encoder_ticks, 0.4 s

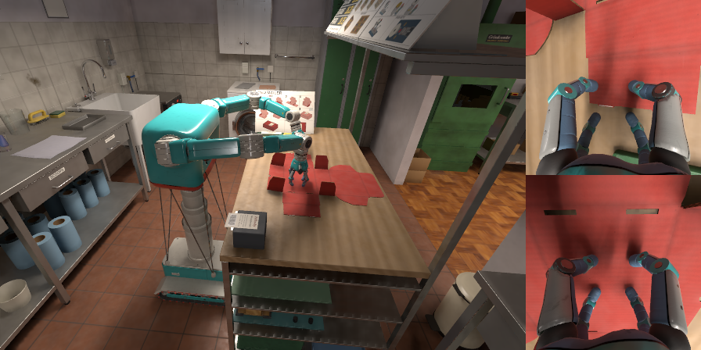R joints 101 20 -96 53 110 -77 -85, 566 -46 15, 0 0 -100, -70 71 0, 58, tips 0 -37 123, 37 0 123, 0 35 123, -37 0 123. L joints 78 65 -77 85 -77 52 -107, 597 272 28, 33 -38 -86, -75 -66 0, 60, tips 0 36 123, 36 0 123, 0 -37 123, -36 0 122. Torso joints 371. Base. Camera 479 -1111 688, -7 85 -52, 100 10 3
3194,2274,959,2651,3304,1172,1079,58,0,-37,123,37,0,123,0,35,123,-37,0,123,2936,2791,1176,3012,1169,2640,828,60,0,36,123,36,0,123,0,-37,123,-36,0,122,371,0,0,2048

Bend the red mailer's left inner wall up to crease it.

3180,2273,954,2656,3298,1191,1081,60,0,-37,124,38,0,125,0,37,124,-37,0,123,2917,2800,1190,3044,1160,2586,842,60,0,37,123,37,0,123,0,-37,123,-37,0,123,371,0,0,2048
